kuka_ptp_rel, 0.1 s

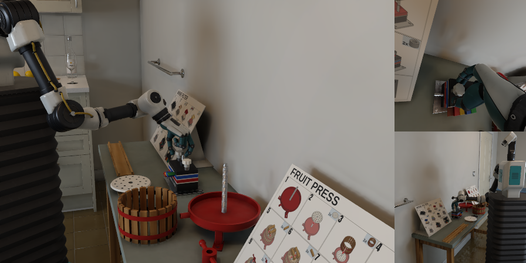R joints 8 20 85 -12 -72 59, 450 -447 116, 0 0 -100, 55 -84 0, 40, tips 15 19 125, 24 74 125, 6 74 125, -10 40 64, -22 40 58. Torso joints 447. Base. Camera -539 -1436 596, 71 65 -27, 68 -74 1

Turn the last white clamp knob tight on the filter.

PTP_REL {A1 -1.80, A2 3.28, A3 1.49, A4 8.48, A5 4.30, A6 -10.46}
GRIP(40.4)
